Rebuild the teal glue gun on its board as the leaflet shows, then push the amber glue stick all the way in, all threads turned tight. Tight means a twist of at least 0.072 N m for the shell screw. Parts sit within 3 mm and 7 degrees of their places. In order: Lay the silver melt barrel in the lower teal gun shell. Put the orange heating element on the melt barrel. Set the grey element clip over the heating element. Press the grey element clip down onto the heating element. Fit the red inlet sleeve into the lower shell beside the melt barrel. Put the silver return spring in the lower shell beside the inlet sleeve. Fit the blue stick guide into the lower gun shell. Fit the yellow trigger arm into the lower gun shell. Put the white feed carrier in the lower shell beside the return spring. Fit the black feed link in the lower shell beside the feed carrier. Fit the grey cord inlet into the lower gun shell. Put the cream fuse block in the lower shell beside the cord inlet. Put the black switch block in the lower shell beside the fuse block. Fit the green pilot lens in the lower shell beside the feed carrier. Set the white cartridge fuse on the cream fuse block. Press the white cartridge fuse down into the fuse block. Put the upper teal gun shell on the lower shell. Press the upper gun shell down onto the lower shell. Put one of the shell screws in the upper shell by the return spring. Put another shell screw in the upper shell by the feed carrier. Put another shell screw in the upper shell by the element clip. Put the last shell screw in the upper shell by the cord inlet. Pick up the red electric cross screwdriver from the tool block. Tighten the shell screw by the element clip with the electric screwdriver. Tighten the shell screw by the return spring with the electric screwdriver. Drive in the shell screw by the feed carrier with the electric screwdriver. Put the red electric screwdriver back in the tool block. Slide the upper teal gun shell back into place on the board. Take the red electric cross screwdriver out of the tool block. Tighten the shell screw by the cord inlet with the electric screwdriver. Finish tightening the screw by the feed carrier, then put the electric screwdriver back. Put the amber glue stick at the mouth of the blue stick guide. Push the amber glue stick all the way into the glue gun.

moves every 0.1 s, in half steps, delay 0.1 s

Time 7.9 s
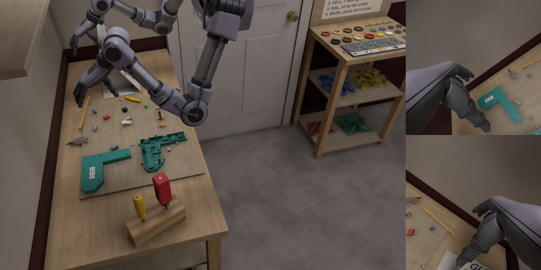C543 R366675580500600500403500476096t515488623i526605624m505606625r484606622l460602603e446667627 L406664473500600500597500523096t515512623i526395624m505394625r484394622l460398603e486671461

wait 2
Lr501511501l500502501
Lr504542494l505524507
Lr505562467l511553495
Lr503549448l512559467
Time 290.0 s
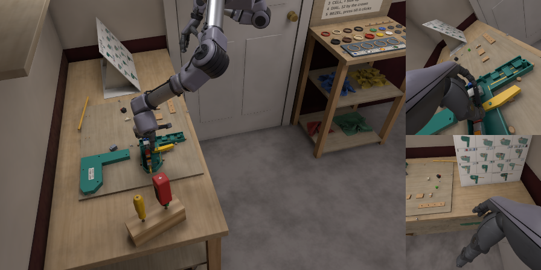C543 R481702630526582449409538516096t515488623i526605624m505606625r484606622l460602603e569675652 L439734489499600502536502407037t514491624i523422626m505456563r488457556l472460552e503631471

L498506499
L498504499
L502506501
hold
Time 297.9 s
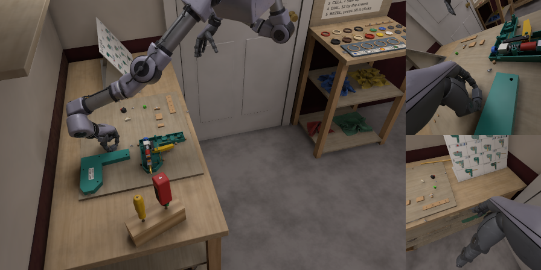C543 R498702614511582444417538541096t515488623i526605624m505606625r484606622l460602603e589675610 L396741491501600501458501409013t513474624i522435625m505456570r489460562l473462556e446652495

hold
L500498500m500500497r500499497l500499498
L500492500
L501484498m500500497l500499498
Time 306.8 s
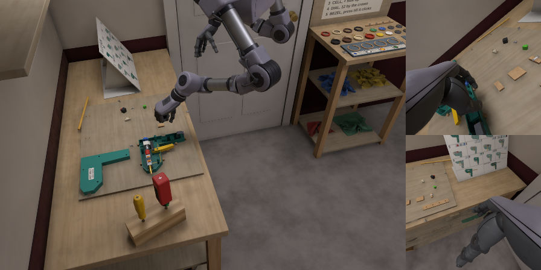C543 R498702614511582444417538541096t515488623i526605624m505606625r484606622l460602603e589675610 L450727516497600501599503513015t515474624i522432625m505456574r489460566l473462559e544655482

L382506556498564499500t500502500i500499501
L390510553498560499500
L398514550500556500500
L407518546500552500500
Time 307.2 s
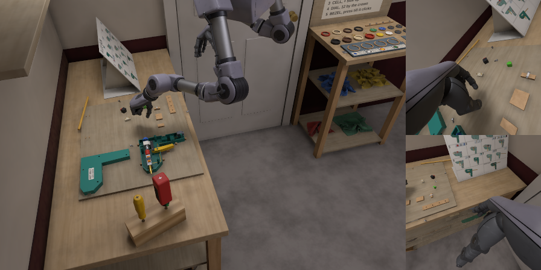C543 R498702614510582444417538541096t515488623i526605624m505606625r484606622l460602603e589675610 L424729528498600501594502466013t515473624i522433626m505456575r489460567l473462559e517665479

L418526540500546500500
L435528532500536500500
L466520517501520498500
hold
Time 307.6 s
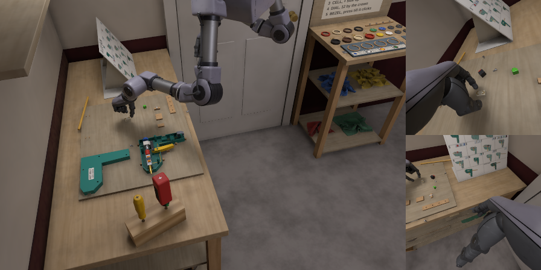C543 R498702614510582444417538541096t515488623i526605624m505606625r484606622l460602603e589675610 L406734537499600502577502437014t515474624i522433626m505456575r489460567l473462559e497671486

hold
L502500501
L499500502
L496506505
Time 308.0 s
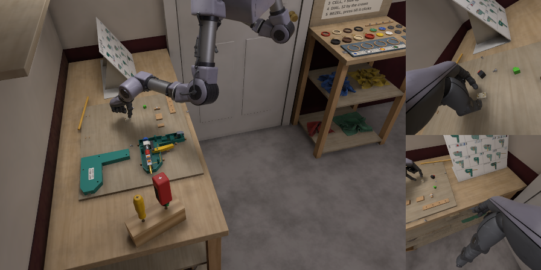C543 R498702614511582444417538541096t515488623i526605624m505606625r484606622l460602603e589675610 L405735538500600502575502434014t515474624i522433626m505456575r489460567l473462559e495671487

L492514507
L492528507
L497536503499500502500
L500528500
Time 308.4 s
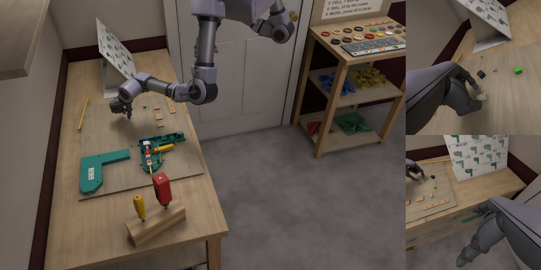C543 R498702614511582444417538541096t515488623i526605624m505606625r484606622l460602603e589675610 L403738539500600502575502434014t515474624i522433626m505456575r489460567l473462559e494673491

L503518499
hold
hold
L500500500
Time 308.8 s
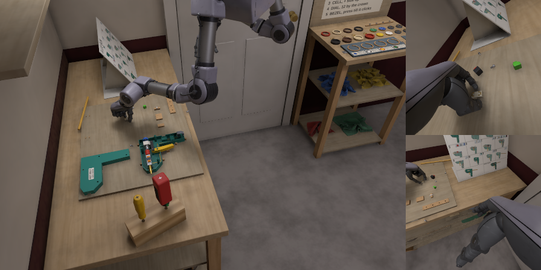C543 R498702614511582444417538541096t515488623i526605624m505606625r484606622l460602603e589675610 L403742539499600502575502434014t515474624i522433626m505456575r489460567l473462559e495674493

hold
Lt500498500i500503500
Lt500495500i499506500
Li500506499
Lt500496500i500507499
Lt500496500i500506500
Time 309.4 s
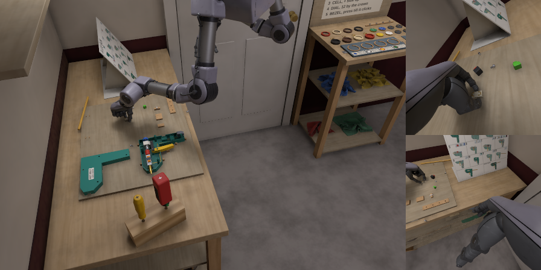C543 R498702614511582444417538541096t515488623i526605624m505606625r484606622l460602603e589675610 L403742539499600502575502434008t515470624i522438626m505456575r489460567l473462559e495674493

Lt500496500
Lt500500499i500501500
Lt501493498i500507497m500500498r500500498l500500499
Lt502486495i499514493m500500497r500500497l500500497
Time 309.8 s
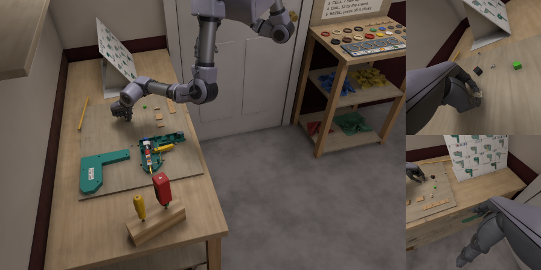C543 R498702614511582444417538541096t515488623i526605624m505606625r484606622l460602603e589675610 L403742539499600502575502434004t515468624i521442626m505456575r489460567l473462559e495674493

Lt502481494i499518492m500500497r500500497
Lm500500497r500500497l500500498
Lt503482494m500500497r500500497l500500498
Lm500500497r500500497l500500498
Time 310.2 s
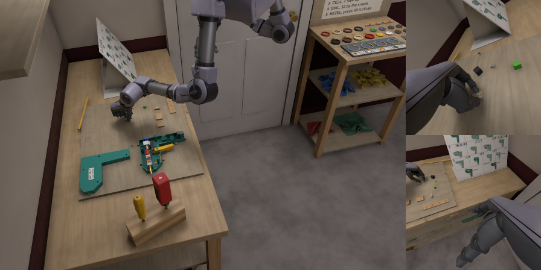C543 R498702614511582444417538541096t515488623i526605624m505606625r484606622l460602603e589675610 L403742539499600502575502434001t513466624i521444625m505456571r489460563l473462556e495674493

Lm500500497r500500497l500500498
hold
Lt505483494m500500497r500499497l500499498
L500492500
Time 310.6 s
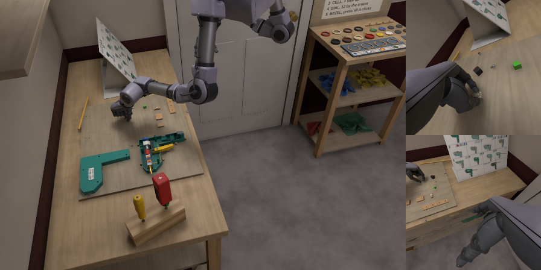C543 R498702614511582444417538541096t515488623i526605624m505606625r484606622l460602603e589675610 L403742539499600502575502434001t513466624i521444625m505456567r489460559l473462554e495674493

L500484500m500500497r500499498l500499498
L500476500
L500472500m500499498r500499499l500499499
L500482500
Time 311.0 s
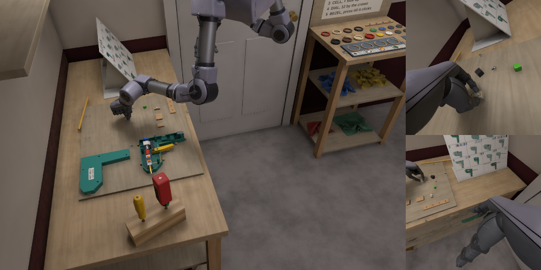C543 R498702614511582444417538541096t515488623i526605624m505606625r484606622l460602603e589675610 L403739539499600502575502434001t514466624i521444625m505456564r488459557l473461552e495674492

L500494500
hold
hold
L519484487496484498500
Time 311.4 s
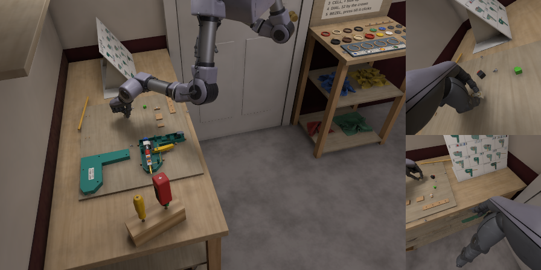C543 R498702614511582444417538541096t515488623i526605624m505606625r484606622l460602603e589675610 L403737539499600502575502434001t514466624i521444625m505455563r488458556l472460551e495673490

L543472473493468497500
L564476461489458495500
L573482454487450494500
L580486449487444494500
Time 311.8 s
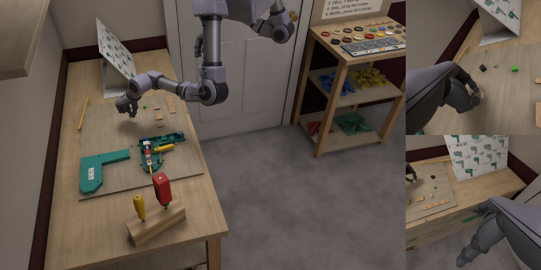C543 R498702614511582444417538541096t515488623i526605624m505606625r484606622l460602603e589675610 L413732532502600496589497455001t514466624i521444625m505455563r488458556l472460551e504672487

L583492448485442493500
L581496447485442493500
L580498449485444493500
L582500445484442493500
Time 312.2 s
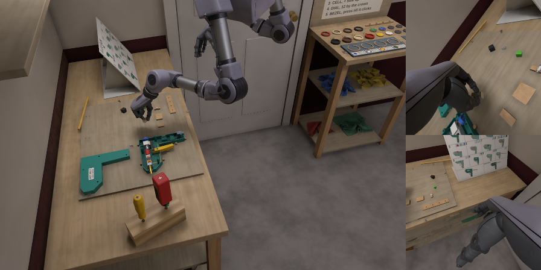C543 R498702614511582444417538541096t515488623i526605624m505606625r484606622l460602603e589675610 L431730521509599489599490496001t514466624i521444625m505455563r488458556l472460551e521669487

L581504447484442493500
L581508447485442493500
L579512448485444493500t506483494i499518492r500499500
L569520454485452493500
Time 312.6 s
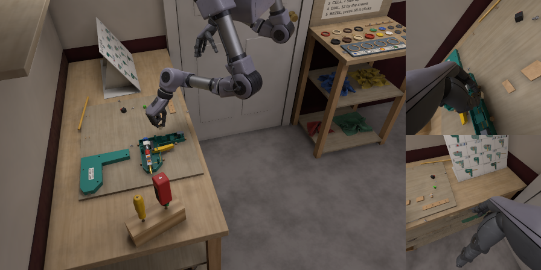C543 R498702614511582444417538541096t515488623i526605624m505606625r484606622l460602603e589675610 L449731509519597485591488539001t514466624i521444625m505455563r488458556l472460551e534667491

L553526465489464495500
L531520481493480497500
hold
hold
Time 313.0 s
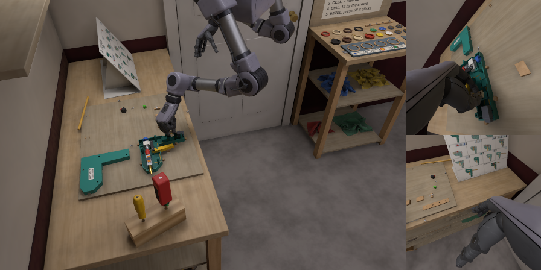C543 R498702614511582444417538541096t515488623i526605624m505606625r484606622l460602603e589675610 L459735503525595484580489559002t516466624i521444625m505455563r488457556l472460551e539666494

hold
L501508498501500498500t503482494
L501514498
L498512499
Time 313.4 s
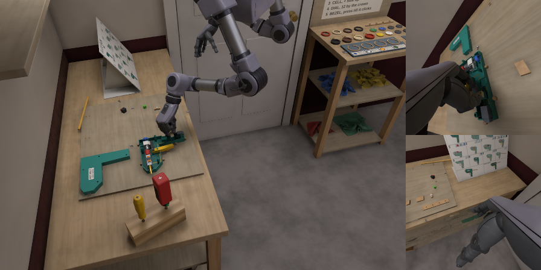C543 R498702614511582444417538541096t515488623i526605624m505606625r484606622l460602603e589675610 L459736503526595484580488559002t516466624i521444625m505455563r488457556l472460551e539666494

L497508501
L495504502
L495500502
L497500503499500506500
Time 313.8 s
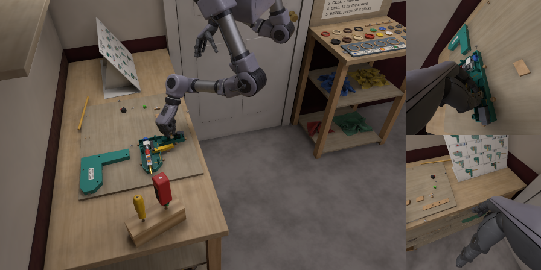C543 R498702614511582444417538541096t515488623i526605624m505606625r484606622l460602603e589675610 L458737503526595484580488559002t515466624i521444625m505455563r488457556l472460551e538667494

L498500504500500515500
L505502502505500528500
L509504500509502537500
L510506498516502533500
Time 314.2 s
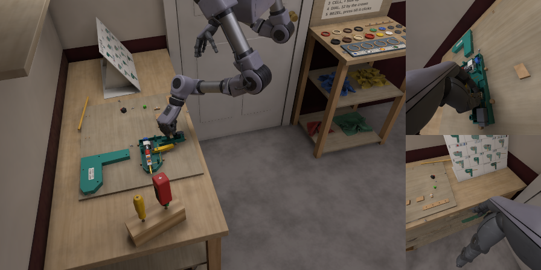C543 R498702614511582444417538541096t515488623i526605624m505606625r484606622l460602603e589675610 L458737504512598485581499558002t514467624i521444625m505455563r488457556l472460551e543664495

L508506497519502526500
L504504495516500514500
L503504497513500506500
L501504498508500501500
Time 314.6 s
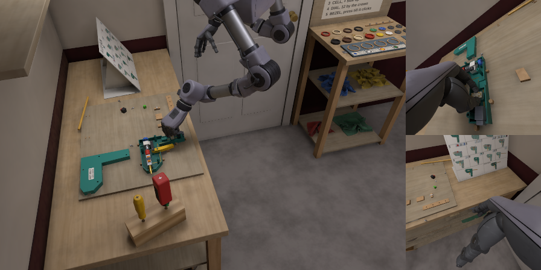C543 R498702614511582444417538541096t515488623i526605624m505606625r484606622l460602603e589675610 L459738503497600496581505558002t514467624i521444625m505455563r488457556l472460551e548657490

hold
hold
hold
Lt502491497i499509496
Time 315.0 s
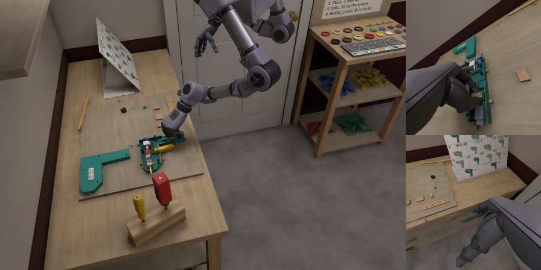C543 R498702614511582444417538541096t515488623i526605624m505606625r484606622l460602603e589675610 L459739503496600499581504558002t514466624i521444625m505455563r488457556l472460551e548656488

Lt499500500i500501500
Lt500501500i500499500
hold
Lt501501500
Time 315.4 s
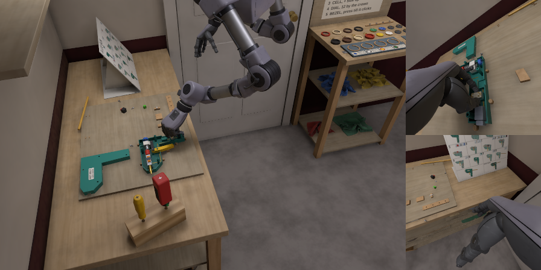C543 R498702614511582444417538541096t515488623i526605624m505606625r484606622l460602603e589675610 L459739503496600499581504558004t513468624i521442625m505455563r488457556l472460551e548656488

Lt501501500i500499500
Lt500504500i500497500
Lt500504500i500496500
Lt500503500m500500501
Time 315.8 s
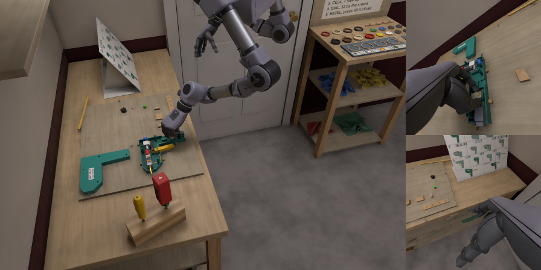C543 R498702614511582444417538541096t515488623i526605624m505606625r484606622l460602603e589675610 L459739503496600499581504558007t514470624i522440625m505455563r488457556l472460551e548656488

Li500499500
hold
hold
L500494500
L500486500t500503501
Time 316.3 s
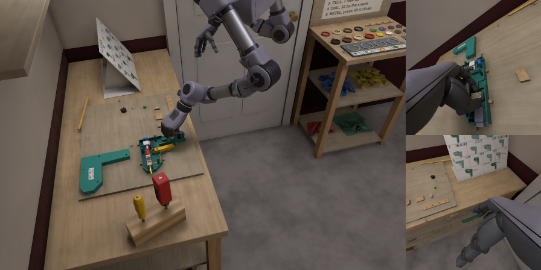C543 R498702614511582444417538541096t515488623i526605624m505606625r484606622l460602603e589675610 L459739503496600499581504558009t514471624i522438625m505455564r488457556l472460551e548656488

L500474500t500501500i500499500m500500501r500501501l500501501
L500462500t500499500m500501505r500502505l500501504
L500466500t501498500i500498500m500500506r500501505l500502505
L500484500m500500506r500501506l500501505
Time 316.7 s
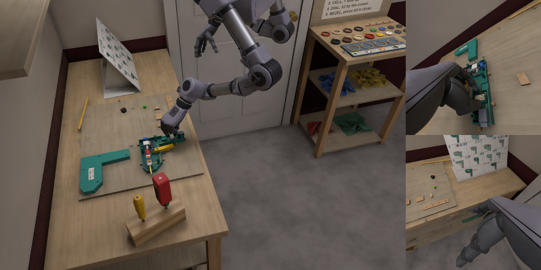C543 R498702614511582444417538541096t515488623i526605624m505606625r484606622l460602603e589675610 L459733503496600499581504558011t514472624i522438625m505456566r488458558l473461553e549654486

Lm500501505r500501505l500501504
Lm500501504r500501504
Ll500500502
L485492513502504501500t500504500i500496500
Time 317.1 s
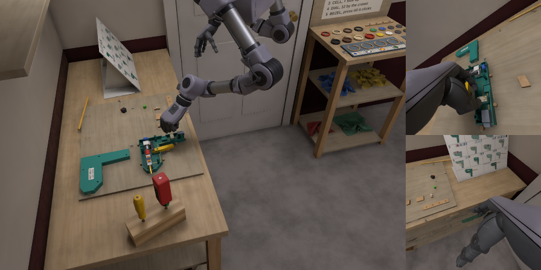C543 R498702614511582444417538541096t515488623i526605624m505606625r484606622l460602603e589675610 L459731503496600499581504558009t515471624i522436625m505457573r489460565l473463558e550653485

L463478534504512500500t500508500i501492500
L435472556505522498500t500508500i501492500
L413474575507528499500
L405480584509532500500
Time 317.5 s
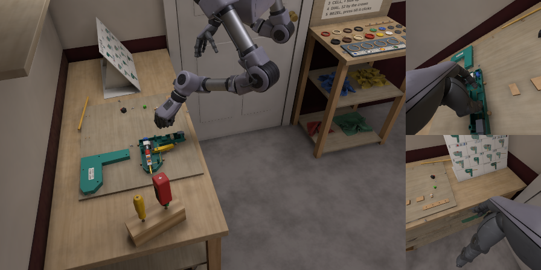C543 R498702614511582444417538541096t515488623i526605624m505606625r484606622l460602603e589675610 L451728510497600502586502551020t515478624i523429625m505457574r489460566l473462560e545658487

L404484586510532498500
L401488587510534498500
L401490587510532498500
L402492585510532498500
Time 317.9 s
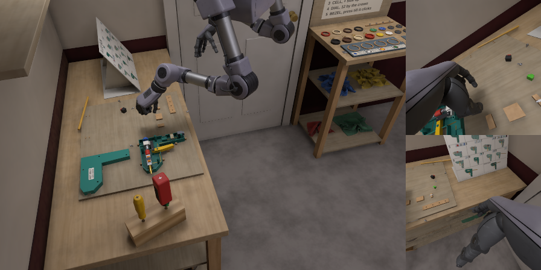C543 R498702614510582444417538541096t515488623i526605624m505606625r484606622l460602603e589675610 L430724529499600509596498529022t515480624i523427625m505457574r489460566l473462560e529672496

L401492587509534500500
L402496585509532500500
L401500587510532498500
L401500587510532498500
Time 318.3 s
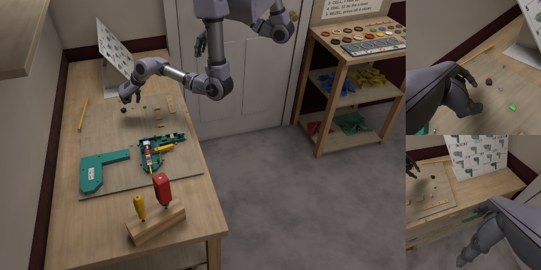C543 R498702614510582444417538541096t515488623i526605624m505606625r484606622l460602603e589675610 L409723548504599515600496504022t515480624i523427625m505457574r489460566l473462560e507680508

L402504585511532500500
L412512578509530500500
L431520561507524499500
L453520540504514500500
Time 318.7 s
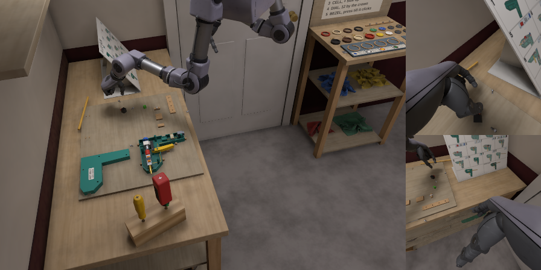C543 R498702614510582444417538541096t515488623i526605624m505606625r484606622l460602603e589675610 L389724566510597521598495480022t515480624i523427625m505457574r489460566l473462560e484680522

L481512518
L499504502502500501500
hold
L501500498500500500500
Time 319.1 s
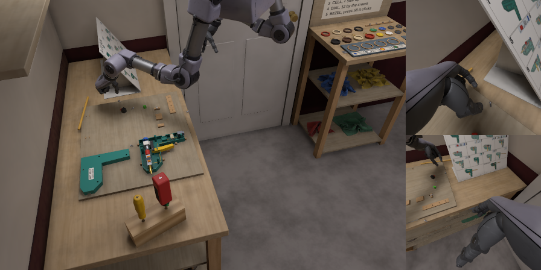C543 R498702614511582444417538541096t515488623i526605624m505606625r484606622l460602603e589675610 L383726571511597522596495474022t515480624i523427625m505457574r489460566l473462560e477679527

hold
hold
B496501500
B484505500
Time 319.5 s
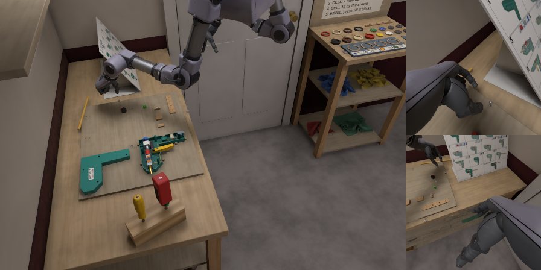C543 R498702614511582444417538541096t515488623i526605624m505606625r484606622l460602603e589675610 L383726571511597522596495474022t515480624i523427625m505457574r489460566l473462560e477679527

B470511500
B459515500
B458515500
B465512500
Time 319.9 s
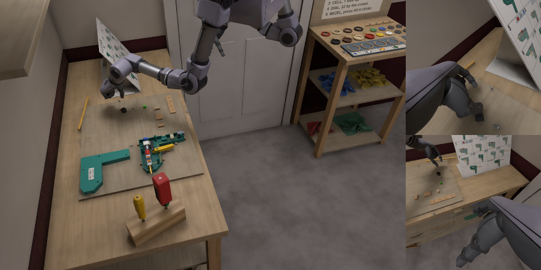C543 R508702603511582444417539541096t515488623i526605624m505606625r484606622l460602603e596675601 L392726560511597522596495474022t515480624i523427625m505457574r489460566l473462560e485679518

B479507500
hold
hold
hold
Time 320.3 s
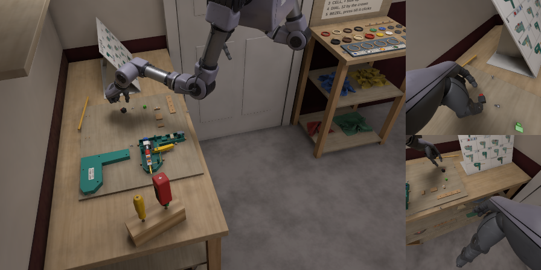C543 R513702597510582444417538541096t515488623i526605624m505606625r484606622l460602603e604675593 L398726554511597522596495474022t515480624i523427625m505457574r489460566l473462560e492679509

hold
hold
hold
L501530498
